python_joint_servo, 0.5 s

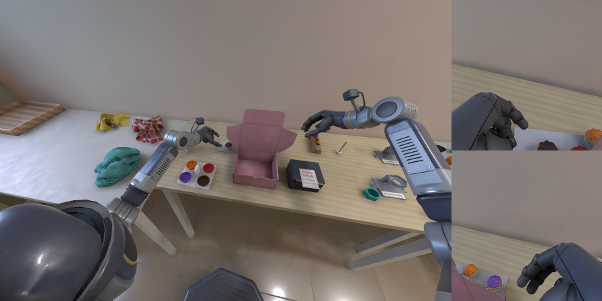R joints 33 77 -56 62 82 -68 23, 664 -133 215, -8 57 -82, 99 13 0, 26, tips 15 26 124, 23 67 125, 6 67 125, -10 40 66, -21 39 59. L joints 56 45 -61 86 49 -48 54, 640 236 92, 36 -67 -65, -88 -47 0, 39, tips 15 -10 125, 15 -84 125, 6 -44 74, -10 -40 66, -22 -39 59. Torso joints 513. Base. Camera 112 25 577, 68 22 -70, 31 -95 0
right.servo_j([0.582, 1.345, -0.975, 1.085, 1.426, -1.182, 0.406])
right.gripper.move(0.026)
right.move_thumb(0.015, 0.026, 0.124)
right.move_index(0.023, 0.067, 0.125)
right.move_middle(0.006, 0.067, 0.125)
right.move_ring(-0.010, 0.040, 0.066)
right.move_little(-0.021, 0.039, 0.059)
left.servo_j([0.976, 0.793, -1.069, 1.494, 0.852, -0.839, 0.938])
left.gripper.move(0.039)
left.move_thumb(0.015, -0.010, 0.125)
left.move_index(0.015, -0.084, 0.125)
left.move_middle(0.006, -0.044, 0.074)
left.move_ring(-0.010, -0.040, 0.066)
left.move_little(-0.022, -0.039, 0.059)
torso.move(0.513)
base.move(0.000, 0.000, 0.000)

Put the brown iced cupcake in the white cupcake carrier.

right.move_middle(0.006, 0.066, 0.125)
right.move_little(-0.021, 0.039, 0.060)
left.servo_j([0.847, 0.780, -1.061, 1.345, 0.823, -0.720, 0.934])
left.move_thumb(0.015, -0.009, 0.125)
left.move_middle(0.006, -0.043, 0.074)
left.move_little(-0.021, -0.039, 0.059)
